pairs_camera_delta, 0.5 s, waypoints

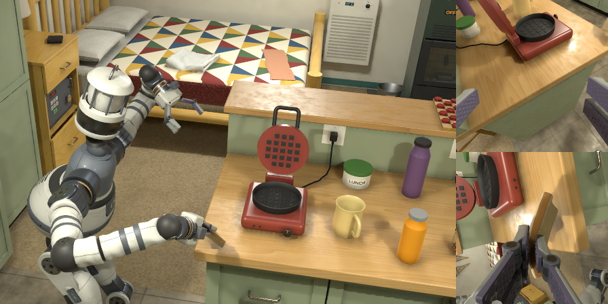R -61 232 1741, 40 15 90, -32 95 -1, 7. L -135 -108 2087, 66 75 -5, -61 49 -62, 120. Camera 2079, 5 -87 -50

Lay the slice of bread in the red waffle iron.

R: position x=+50 y=-101 z=+9 rotation rx=+2.4 ry=+9.0 rz=+2.4 grip=+1 | L: position x=+0 y=+0 z=+0
